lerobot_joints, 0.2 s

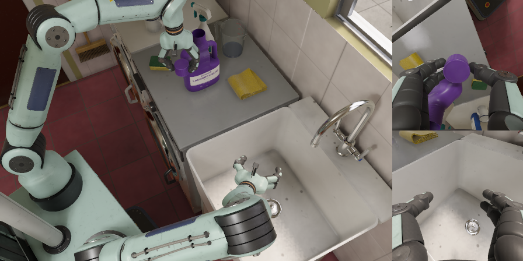R joints 24 45 8 124 -15 -42 79, 668 -234 856, 75 30 -58, 35 -94 -4, 111, tips 0 -67 177, 15 66 178, -15 66 178. L joints -22 37 -20 77 -32 81 -55, 665 192 1084, 3 0 -100, -76 65 -2, 47, tips 0 35 176, 15 -34 178, -15 -35 178. Torso joints 529. Camera 178 -529 1998, 31 43 -85, 75 -66 -6
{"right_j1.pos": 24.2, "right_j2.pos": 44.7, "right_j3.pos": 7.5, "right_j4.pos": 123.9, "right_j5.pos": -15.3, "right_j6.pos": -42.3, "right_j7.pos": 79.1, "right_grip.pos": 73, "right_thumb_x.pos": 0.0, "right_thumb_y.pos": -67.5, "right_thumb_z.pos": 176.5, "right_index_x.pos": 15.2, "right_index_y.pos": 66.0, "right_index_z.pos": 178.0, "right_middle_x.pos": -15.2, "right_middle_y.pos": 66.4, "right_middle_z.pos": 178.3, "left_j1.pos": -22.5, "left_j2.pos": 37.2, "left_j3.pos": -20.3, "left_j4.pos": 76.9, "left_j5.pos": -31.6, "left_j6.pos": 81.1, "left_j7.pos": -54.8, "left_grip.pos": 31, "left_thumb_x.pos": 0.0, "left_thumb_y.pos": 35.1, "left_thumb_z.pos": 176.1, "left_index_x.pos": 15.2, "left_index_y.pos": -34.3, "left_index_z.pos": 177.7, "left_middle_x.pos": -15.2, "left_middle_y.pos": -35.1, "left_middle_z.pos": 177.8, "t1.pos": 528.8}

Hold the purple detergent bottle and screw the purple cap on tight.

{"right_j1.pos": 27.9, "right_j2.pos": 43.8, "right_j3.pos": 12.6, "right_j4.pos": 126.5, "right_j5.pos": -19.9, "right_j6.pos": -47.9, "right_j7.pos": 84.8, "right_grip.pos": 73, "right_thumb_x.pos": 0.0, "right_thumb_y.pos": -67.7, "right_thumb_z.pos": 176.5, "right_index_x.pos": 15.2, "right_index_y.pos": 66.4, "right_index_z.pos": 178.0, "right_middle_x.pos": -15.2, "right_middle_y.pos": 66.8, "right_middle_z.pos": 178.3, "left_j1.pos": -23.0, "left_j2.pos": 41.0, "left_j3.pos": -22.3, "left_j4.pos": 64.4, "left_j5.pos": -33.2, "left_j6.pos": 91.8, "left_j7.pos": -52.0, "left_grip.pos": 21, "left_thumb_x.pos": 0.0, "left_thumb_y.pos": 10.6, "left_thumb_z.pos": 168.7, "left_index_x.pos": 15.2, "left_index_y.pos": -15.7, "left_index_z.pos": 173.1, "left_middle_x.pos": -15.2, "left_middle_y.pos": -15.2, "left_middle_z.pos": 172.8, "t1.pos": 527.8}
